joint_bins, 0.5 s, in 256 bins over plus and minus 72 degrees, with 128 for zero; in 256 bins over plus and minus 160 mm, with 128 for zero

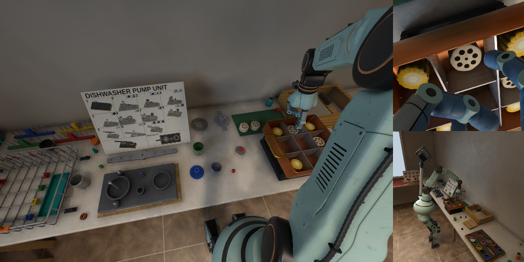R joints 31 21 99 -9 57 109, 375 -286 173, -15 -14 -98, -69 -70 21, 54, tips 0 29 102, 33 20 151, -33 19 151. Torso joints 275. Base. Head -10 55. Camera 44 197 674, 57 -10 -82, -17 -98 0

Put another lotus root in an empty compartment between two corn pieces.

110 132 115 126 137 129 97 128 128 128 128 128 128 128 128 128 128 128 128 128 128 128
